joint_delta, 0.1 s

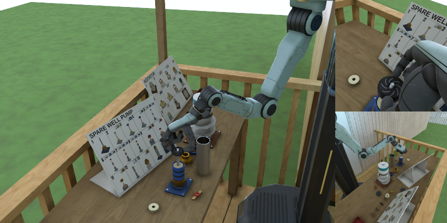R joints -47 23 99 -10 -80 48, 537 485 190, -3 39 -92, 100 9 0, 28, tips 22 24 130, 22 88 131, 8 54 76, -13 52 68. Torso joints 695. Base. Camera 261 1517 994, 25 -83 -50, -96 -26 -4

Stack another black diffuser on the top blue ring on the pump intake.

R500492487499521504485t500507498i501492498m500500500r500500500
